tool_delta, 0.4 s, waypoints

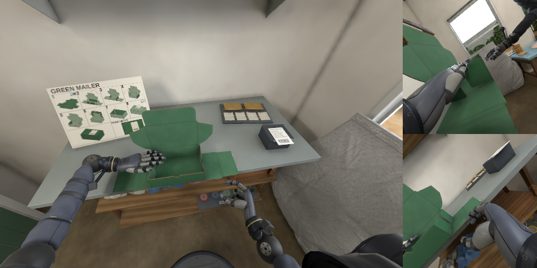R 99 576 265, -83 15 54, 54 0 84, 41, tips 15 18 125, 23 75 126, 6 74 125, -10 40 66, -21 39 60. L -228 582 341, 61 79 3, -78 60 -18, 28, tips 48 -106 74, 26 -144 97, 4 -153 102, -18 -145 98, -40 -124 84. Base. Camera 1427, 0 70 71, 100 0 0

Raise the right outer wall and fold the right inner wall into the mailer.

R472527526500500500494t500502500i500498499m500500500r500500501l501500501 L502514519496506495505t508505505i500500500m500501501r500500500l497512511 B500500500
